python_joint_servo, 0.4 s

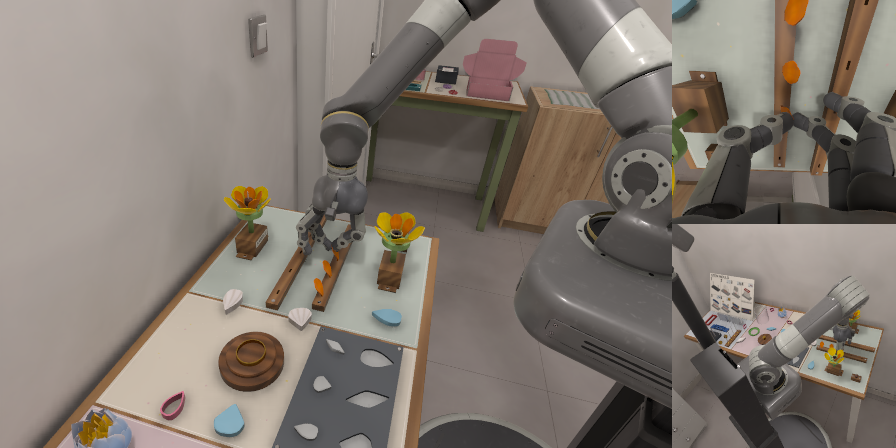R joints 35 50 44 115 -68 46 13, 543 12 61, 0 0 -100, 93 37 0, 0, tips 0 1 170, 30 60 178, 0 20 176, -30 60 178. Torso joints 836. Camera 138 591 602, 48 -67 -57, -80 -60 5
arm.servo_j([0.610, 0.876, 0.763, 2.002, -1.195, 0.798, 0.221])
arm.gripper.move(0.000)
arm.move_thumb(0.000, 0.001, 0.170)
arm.move_index(0.030, 0.060, 0.178)
arm.move_middle(0.000, 0.020, 0.176)
arm.move_ring(-0.030, 0.060, 0.178)
torso.move(0.836)

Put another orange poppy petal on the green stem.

arm.servo_j([0.639, 0.828, 0.803, 2.013, -1.150, 0.835, 0.171])
arm.move_thumb(0.000, 0.010, 0.165)
arm.move_middle(0.000, 0.009, 0.172)
